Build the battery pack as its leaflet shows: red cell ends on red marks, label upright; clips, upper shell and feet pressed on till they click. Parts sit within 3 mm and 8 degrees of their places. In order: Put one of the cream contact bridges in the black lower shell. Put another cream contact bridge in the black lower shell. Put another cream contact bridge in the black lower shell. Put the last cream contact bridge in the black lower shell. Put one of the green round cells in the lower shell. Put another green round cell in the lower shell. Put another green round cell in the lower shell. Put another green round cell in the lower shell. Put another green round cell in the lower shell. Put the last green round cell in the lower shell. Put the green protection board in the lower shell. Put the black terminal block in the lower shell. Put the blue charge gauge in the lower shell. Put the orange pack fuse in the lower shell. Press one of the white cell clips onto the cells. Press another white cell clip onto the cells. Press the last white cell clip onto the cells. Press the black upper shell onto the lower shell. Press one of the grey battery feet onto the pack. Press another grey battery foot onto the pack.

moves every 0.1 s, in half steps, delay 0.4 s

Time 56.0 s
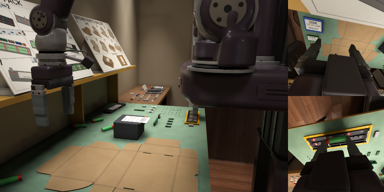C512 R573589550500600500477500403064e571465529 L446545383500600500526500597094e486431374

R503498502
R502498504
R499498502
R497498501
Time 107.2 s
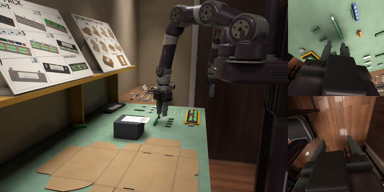C512 R626587654500600500522500598072e621473612 L522587533498600505434495575032e541466508

L389502488524442515500
L389504488525444516500
L390504486529444518500
L388502485532442521500
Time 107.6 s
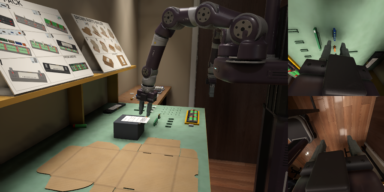C512 R626587654500600500522500598072e621473612 L499586531488599512408484536032e532470500

L390500482536440521500
L394500477539440520500
L409498472540444519500
L430498469540448516500e526574455
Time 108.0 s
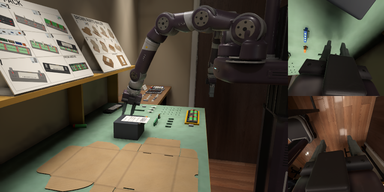C512 R626587654500600500522500598072e621473612 L475587529472594520404473492032e526477493

L444496469540450516500e541578455
L447492454547440516500e541574455
L451494443549436517500e525556469
L458490440545440522500
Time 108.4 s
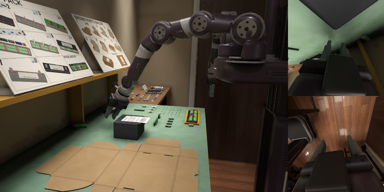C512 R626587654500600500522500598072e621473612 L454588525450583527421470446032e521486487

L467496441538448522500
L471504460525466516500
L474510481512484510500
L484506495504494505500
